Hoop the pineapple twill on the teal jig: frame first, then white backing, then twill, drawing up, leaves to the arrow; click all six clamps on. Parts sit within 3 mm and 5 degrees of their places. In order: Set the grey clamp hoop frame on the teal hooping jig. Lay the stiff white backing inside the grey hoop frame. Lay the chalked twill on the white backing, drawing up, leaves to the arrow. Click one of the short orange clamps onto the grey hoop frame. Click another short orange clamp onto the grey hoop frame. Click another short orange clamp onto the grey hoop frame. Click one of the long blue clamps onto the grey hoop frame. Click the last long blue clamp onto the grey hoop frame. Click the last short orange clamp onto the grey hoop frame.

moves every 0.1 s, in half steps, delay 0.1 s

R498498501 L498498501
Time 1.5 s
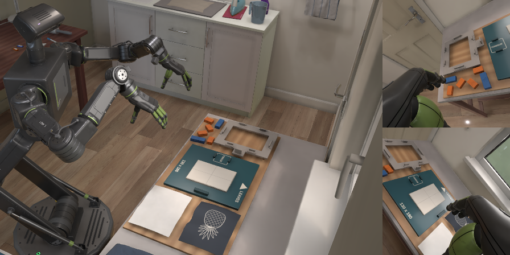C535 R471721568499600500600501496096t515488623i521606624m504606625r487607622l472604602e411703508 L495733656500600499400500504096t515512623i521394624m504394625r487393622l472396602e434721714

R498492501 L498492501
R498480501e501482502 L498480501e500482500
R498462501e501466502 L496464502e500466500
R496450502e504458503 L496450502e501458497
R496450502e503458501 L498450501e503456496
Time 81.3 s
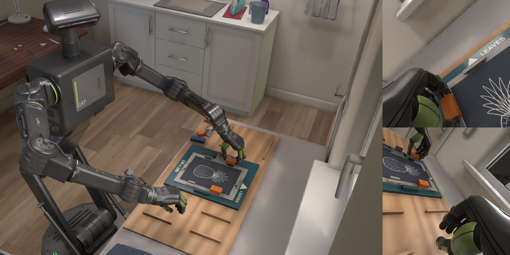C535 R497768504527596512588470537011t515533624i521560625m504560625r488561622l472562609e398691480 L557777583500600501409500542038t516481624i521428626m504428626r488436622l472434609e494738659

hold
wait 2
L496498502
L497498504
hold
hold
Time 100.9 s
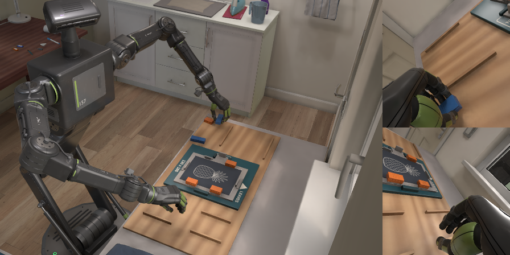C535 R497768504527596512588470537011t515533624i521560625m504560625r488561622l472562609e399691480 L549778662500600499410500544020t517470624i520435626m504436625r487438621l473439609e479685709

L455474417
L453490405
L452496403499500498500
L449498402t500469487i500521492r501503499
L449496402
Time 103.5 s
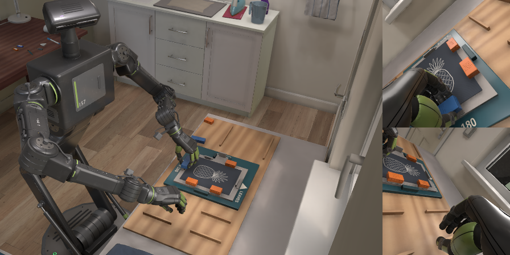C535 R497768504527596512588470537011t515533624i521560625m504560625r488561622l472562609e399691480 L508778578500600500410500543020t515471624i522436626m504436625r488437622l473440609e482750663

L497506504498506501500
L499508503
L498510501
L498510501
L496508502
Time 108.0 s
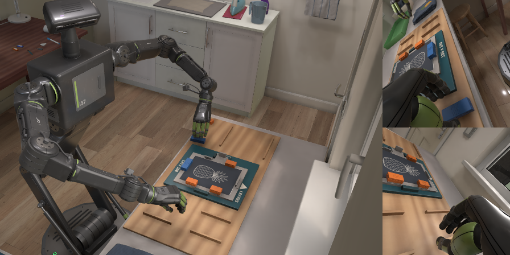C535 R497768504527596512588470537011t515533624i521560625m504560625r488561622l472562609e399691480 L522780635500600499527501596047t515484624i521422625m504422625r488422622l472420609e481708706

L496504497500504500500
hold
hold
L497510499t500496500i500503500m500504500r500504500l500503500
L499522498499500498500t500495500i500504500m500505500r500505500l500505500
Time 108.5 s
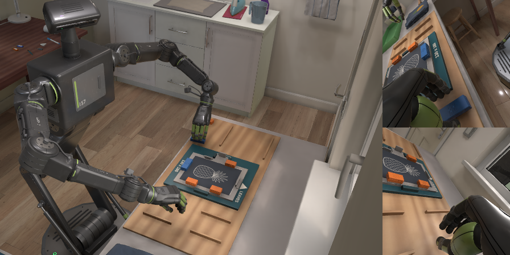C535 R497768504527596512588470537011t515533624i521560625m504560625r488561622l472562609e399691480 L522782635500600500533500594047t515484624i521422625m504422625r488422622l472420609e481711705

L499526498t500495500i500504500m500505500r500505500l500505500
L497522499t500496500i500504500m500505500r500506500l500505500
L496512500t500496500i500504500m500505500r500506500l500505500
Lt500496500i500504500m500505500r500506500l500505500
Lt500496500i500504500m500505500r500506500l500505500
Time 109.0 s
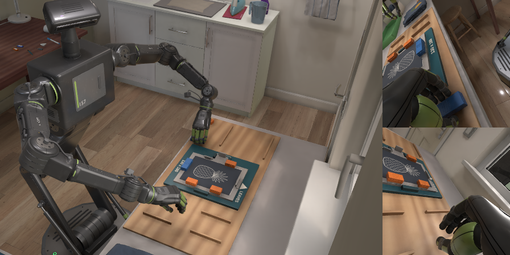C535 R497768504527596512588470537011t515533624i521560625m504560625r488561622l472562609e399691480 L523788635500600499533501594033t515478624i521429625m504430625r488430622l472428609e481714703

Lt500496500i500504500m500505500r500506500l500505500
Lt500496500i500504500m500506500r500506500l500505500
Lt500501500i500504500m500506500r500506500l500505500
Li500504500m500500499r500501499l500505500
Lt499500500i500504500l500505500
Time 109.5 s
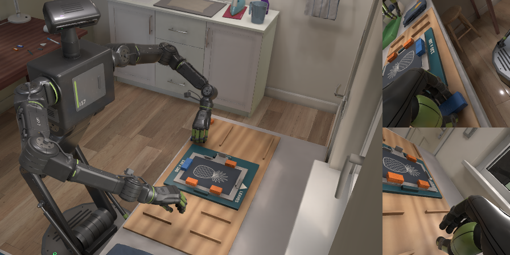C535 R497768504527596512588470537011t515533624i521560625m504560625r488561622l472562609e399691480 L523788635500600499533501594024t516475625i521435625m504437626r487439622l472436609e481714703

Li500505500l500505500
Lt500492498i500502499m500503499l500501500
L498496501t502479494i500507497m500507498r500502500
L498482501500498500500t504468489i499513495m501510498r500503499
L499464498500494500500t504467487i499517493m501510496r500504499
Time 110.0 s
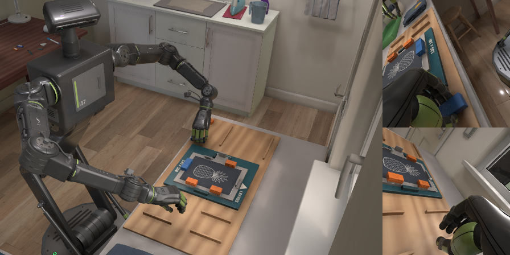C535 R497768504527596512588470537011t515533624i521560625m504560625r488561622l472562609e399691480 L523788635500600499533501594022t515474624i521437625m504437625r487438621l472441609e481714704

L501442493500480500500i499519493m501511496r501505498l500501500
L507430483500468500500t502468488
L520444453500460500500i500520493m500511496
L534468425502454499500r500502499
L543488411500454500500
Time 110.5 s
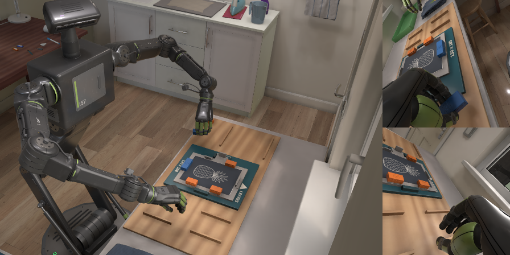C535 R497767504527596512588470537011t515533624i521560625m504560625r488561622l472562609e399691480 L525774630500600500511500599020t518472624i520436625m504438625r488440621l472441609e481707706

L545494407499456498500
L544496408499458498500t500468487m501511495
L544496408499458498500
L542498409502458499500
L542498409502458499500
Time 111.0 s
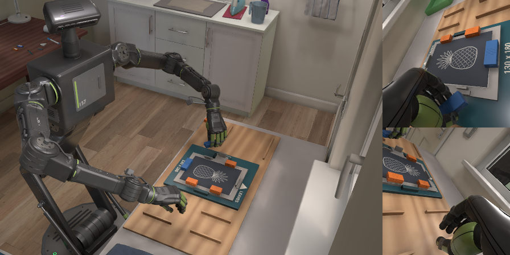C535 R497768504527596512588471537011t515533624i521560625m504560625r488561622l472562609e399691480 L538773605500600500470500595020t517472624i521436625m504438625r488439621l472441609e489722691

L544498408499458498500
L543498411499458498500
L543500411502458499500e525518395
L543500411502458499500
L543498411502458499500
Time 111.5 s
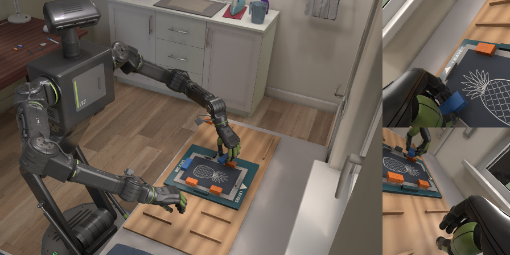C535 R497768504527596512588470537011t515533624i521560625m504560625r488561622l472562609e399691480 L551773580499600500436500577020t517472624i521436625m504438625r488439621l472441609e497731664

L540500415502460499500
L534506427501462497500t499468487
L526514443501466497500
L514522467500476500500
L504526491500484500500
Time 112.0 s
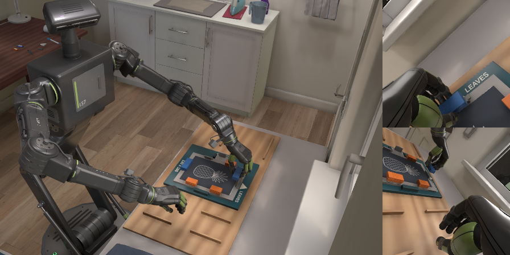C535 R497768504527596512588470537011t515533624i521560625m504560625r488561622l472562609e399691480 L561774558500600500413500548020t516472624i521437625m504438625r488439621l472441609e499730635

L499518503
hold
hold
hold
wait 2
L500500504
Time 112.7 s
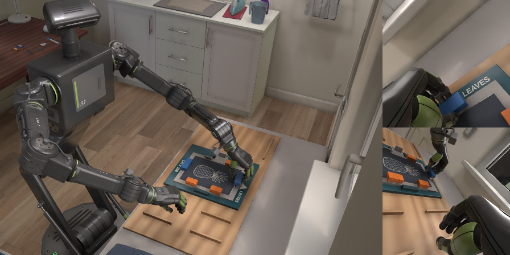C535 R497768504527596512588470537011t515533624i521560625m504560625r488561622l472562609e398691480 L562778556500600500409499542020t516472624i521437625m504438625r488439621l472441609e498731632

hold
L499498503500498500500m500512495
hold
hold
hold
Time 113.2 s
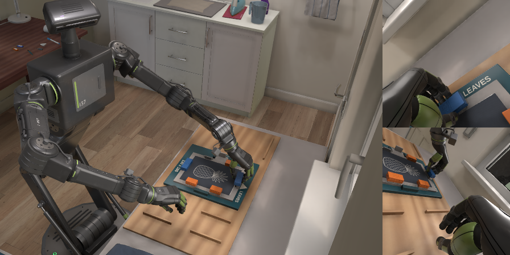C535 R497768504527596512588470537011t515533624i521560625m504560625r488561622l472562609e398691480 L562778557499600501409499541020t516472624i521437625m503438625r488439621l472441609e498731632

L497498504500504500500
L496500505497508499500
L496500505496512500500
L494500506496516502500
L496502505496514502500t500469488m501513494
L497506504
